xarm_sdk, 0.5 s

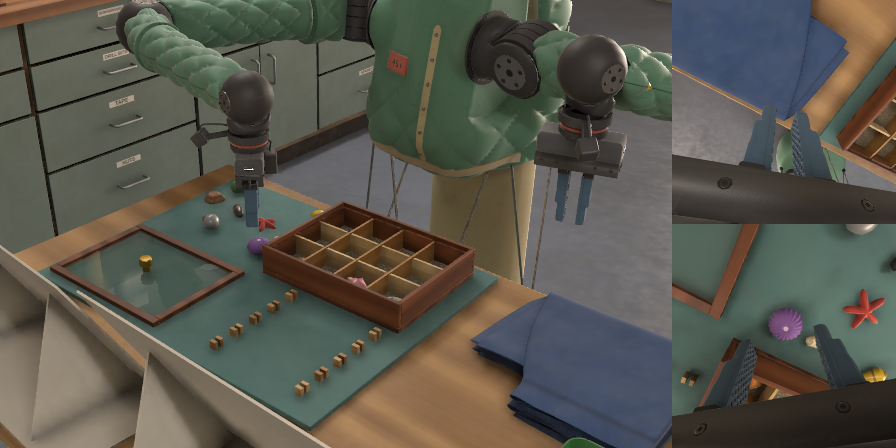R 733 156 90, 0 0 -100, -65 -76 0, 54. L 582 680 231, 0 0 -100, 38 -92 0, 16. Base. Camera 1596 1265 822, -61 -63 -48, -72 69 0
right.set_servo_cartesian([732.9, 155.8, 90.5, 179.8, 0.1, -40.5])
right.set_gripper_position(419)
left.set_servo_cartesian([582.1, 680.2, 231.3, 179.7, 0.0, 22.6])
left.set_gripper_position(125)
base.move(0.0, 0.0, 0.0)

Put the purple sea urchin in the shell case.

right.set_servo_cartesian([726.6, 160.3, 36.0, 179.8, 0.1, -41.0])
left.set_servo_cartesian([582.2, 680.6, 230.9, 179.7, 0.0, 22.6])
